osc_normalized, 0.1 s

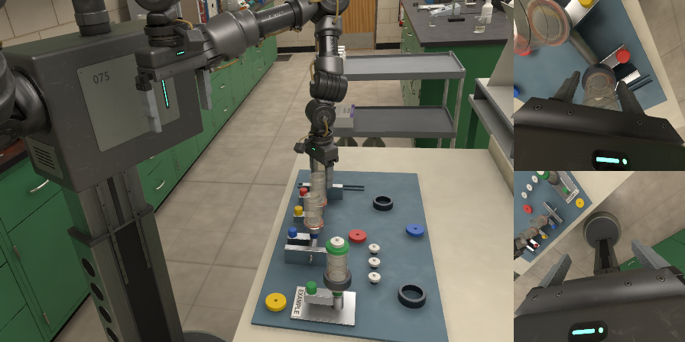R 315 -32 496, 0 0 -100, 0 -100 0, 110. L 288 472 112, 0 0 -100, -90 44 0, 68. Camera 873 -484 738, -58 67 -46, 78 62 -9

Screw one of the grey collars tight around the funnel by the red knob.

[0.000, 0.000, 0.000, 0.000, 0.000, 0.000, -1.00, -0.001, -0.005, -0.006, -0.002, 0.000, 0.181, -0.34]
